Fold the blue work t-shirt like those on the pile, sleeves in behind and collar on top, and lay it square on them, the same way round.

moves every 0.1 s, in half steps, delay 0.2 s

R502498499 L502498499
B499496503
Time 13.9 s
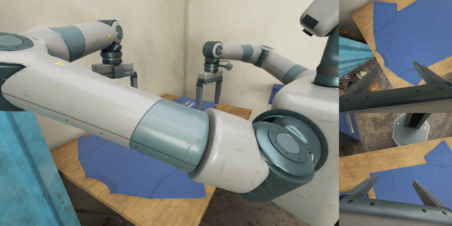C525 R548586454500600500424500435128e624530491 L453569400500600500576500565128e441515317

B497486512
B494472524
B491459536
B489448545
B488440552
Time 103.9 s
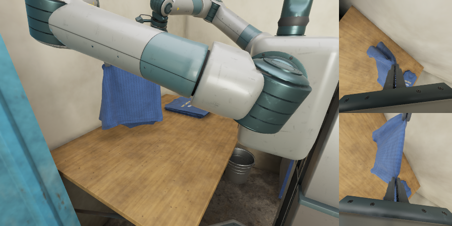C525 R477534480476587542473452584007e558475506 L426534464497587549473452583003e446493349

R448476599518460508500 L480474528517460507500
R446480593515460508500 L480480528515462508500
R447482589515462508500 L481482530515464508500
R446486584514464509500 L483486529514464509500
R446488582514466509500 L483490529512466508500
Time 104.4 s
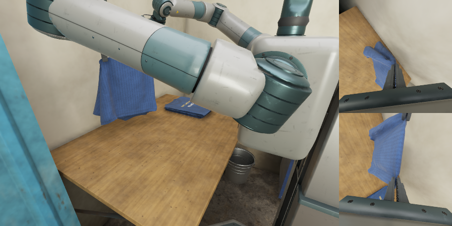C525 R467530498461582543455443569007e566481514 L422530470479581555456442569003e448489350

R445490577512468511500 L484490527512468508500
R447490573511468509500 L485490529509468508500e522480537
R449492569511470509500 L484490527509470508500
R449492566508472509500 L484492527508470509500
R449494563508474509500 L487494527508472509500
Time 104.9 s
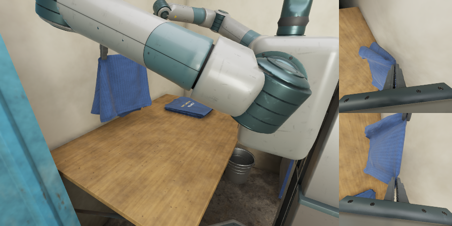C525 R456529514448576538445436554007e570488519 L418529476463576554445435553003e451485355

R451494559508474509500 L487494527508474509500
R451494556508474509500 L488496526507476508500
R453496552507476508500 L487494525507476508500
R454494548505478509500 L489494523505478506500
R460496543504480507500 L490496522505480506500
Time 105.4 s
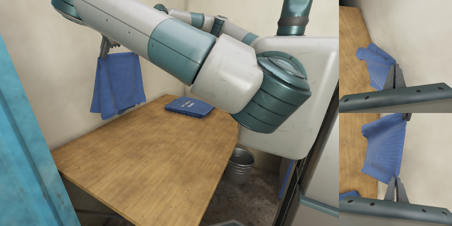C525 R447528526438572532440431541007e571494522 L415528482451571550441430541003e455483363

R473496529 L493496514504486505500
R485496516
L499496498
hold
R500496494501500502500
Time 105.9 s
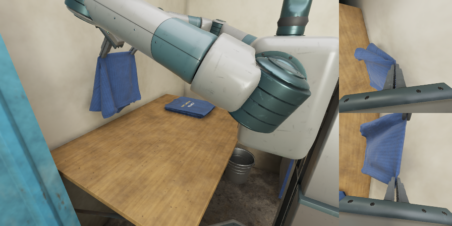C525 R441528532434570527439429535006e569497522 L414528486444569547439428534003e458483368

hold
R503498497501500502500
hold
hold
hold
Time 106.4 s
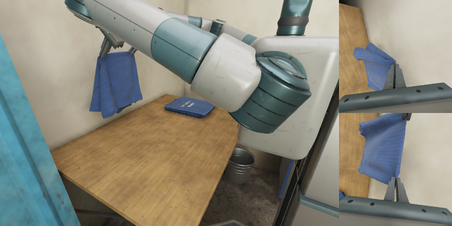C525 R441528532433569527440428535006e570497522 L414528486444569547439428534003e458483368

hold
R500494494
L500498494
hold
R500496494
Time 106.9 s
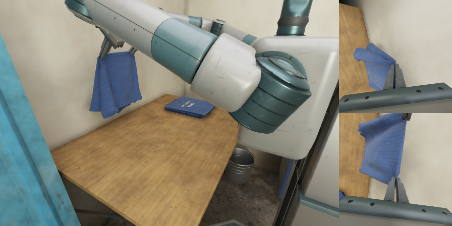C525 R441528532433569527440428535006e570497522 L414528485444569547439428534003e458483368

hold
hold
hold
hold
hold
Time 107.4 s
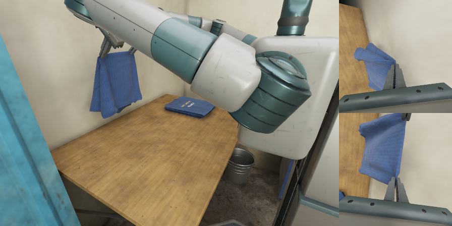C525 R441528531433569527440428535006e569497522 L414528485444569547439428534003e458483368

hold
hold
hold
hold
hold
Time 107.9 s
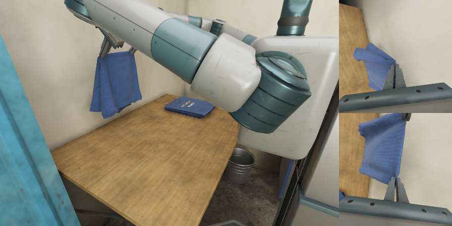C525 R441528531433569527440428535006e569497522 L414528485444569547439428534003e458483368

hold
hold
B495499500
B484496500
B468493501
B454490501
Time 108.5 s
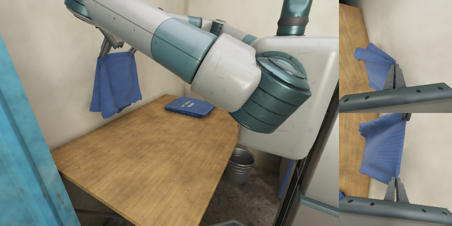C525 R442529531433569527439428535006e572497521 L415529485445569546439428534003e460483367

B445488500
B442487500
B447488500
B458490501
B473494500
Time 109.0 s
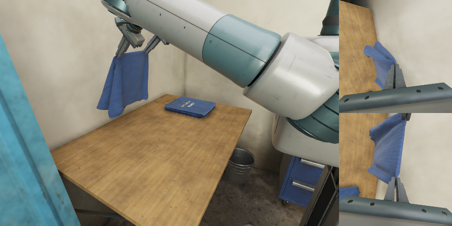C525 R470527521433569527440428534006e597497513 L443527475444568547440428534003e486482358

hold
hold
hold
hold
hold
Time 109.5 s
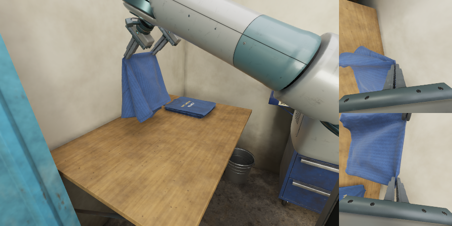C525 R474529520433569527439428534006e603497510 L446529474445569546439428534003e492483357

hold
hold
hold
hold
hold
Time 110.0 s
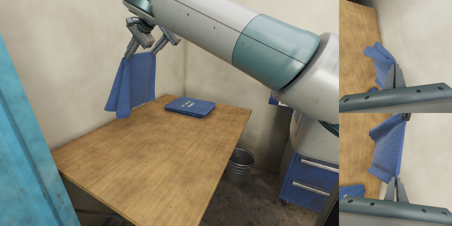C525 R475528520433569527440428534006e604497511 L448528473444569546439428534003e492483356

hold
hold
R503496495
hold
hold
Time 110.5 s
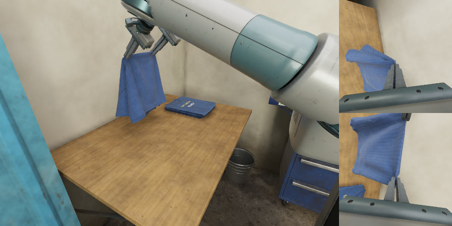C525 R475528520433569527440428534006e604497511 L448528473444569546439428534003e492483356

L500500497
hold
hold
hold
hold
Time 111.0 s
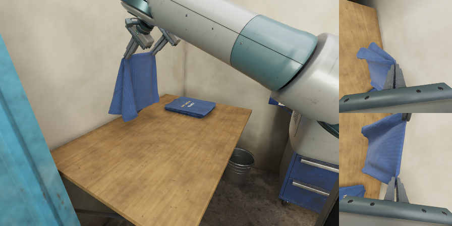C525 R475528519433569527440428534006e604497511 L448528474444569546439428534003e492483356

hold
hold
hold
hold
hold
